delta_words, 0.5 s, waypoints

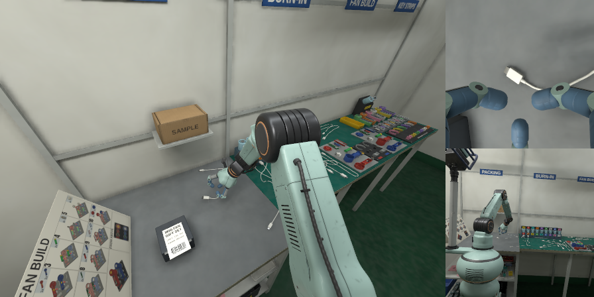R -34 656 559, -52 85 11, 83 53 -18, 28, tips 0 -22 132, 19 11 133, -19 11 132. Base. Camera 731, 0 59 81, 100 0 0

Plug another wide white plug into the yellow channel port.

R left 25 down 38 tipaway 0 close 14t500503499i497498499m504498499 B500500500
